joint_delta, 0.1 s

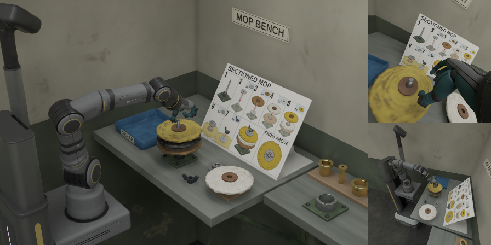R joints -32 -25 -41 113 -3 44 7, 435 -62 182, 12 30 -95, 97 -23 5, 32, tips 13 8 97, 13 70 97, 5 36 62. Torso joints 409. Base. Camera -678 -1549 1180, 53 70 -48, 79 -61 -2

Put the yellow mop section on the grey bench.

R589502630546464462699501t500501500i500498499m500500499 B500500500
